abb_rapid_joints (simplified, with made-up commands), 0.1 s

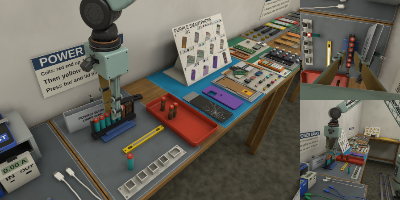R joints -32 44 86 0 50 122, 767 464 95, 0 0 -100, 100 -1 0, 35. Torso joints 155. Camera 249 767 597, 58 -54 -61, -67 -74 3
MoveAbsJ [-32.1,43.8,86.4,0.4,49.7,122.3], v10, fine, tool0;
g_MoveTo 35.5;
Set_torso [155.2];

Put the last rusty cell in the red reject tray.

MoveAbsJ [-31.4,43.3,87.5,0.4,49.1,121.6], v50, fine, tool0;
